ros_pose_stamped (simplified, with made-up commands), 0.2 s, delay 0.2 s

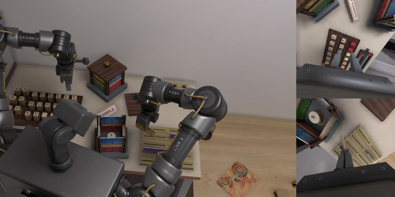R 462 -143 145, 2 1 -100, 98 -20 2, 2. L 490 249 201, 0 0 -100, -90 -43 0, 28. Base. Camera -323 -337 1266, 63 16 -76, 35 -93 10
right_pose: {position: {x: 0.4622, y: -0.1426, z: 0.1454}, orientation: {x: 0.774, y: 0.633, z: 0.012, w: 0.003}}
right_gripper: {position: 0.0018}
left_pose: {position: {x: 0.4900, y: 0.2492, z: 0.2008}, orientation: {x: -0.847, y: 0.532, z: 0.002, w: 0.000}}
left_gripper: {position: 0.0278}
base: {forward: 0.0000, left: 0.0000, turn_left: 0.000}

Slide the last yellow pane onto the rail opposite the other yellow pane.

right_pose: {position: {x: 0.4503, y: -0.1133, z: 0.1703}, orientation: {x: 0.860, y: 0.510, z: 0.019, w: 0.002}}
right_gripper: {position: 0.0000}
left_pose: {position: {x: 0.4901, y: 0.2494, z: 0.2006}, orientation: {x: -0.847, y: 0.532, z: 0.002, w: 0.000}}
